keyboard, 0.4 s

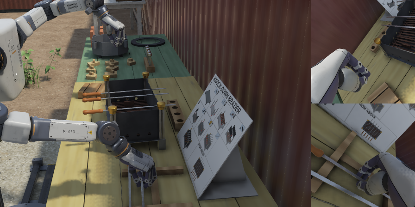R -54 705 998, 0 100 0, 100 0 7, 6, tips 15 36 125, 24 57 126, 7 58 125, -10 40 66, -21 39 59. L -195 439 1745, 0 100 0, -95 0 31, 0, tips 14 -43 122, 23 -49 125, 5 -51 125, -10 -42 60, -21 -40 55. Base. Camera 732, -1 39 92, 100 2 0

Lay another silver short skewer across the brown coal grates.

R> x6 thumb 1 6 -2 index -1 -3 -1 middle 0 -3 -1 little 0 0 -1
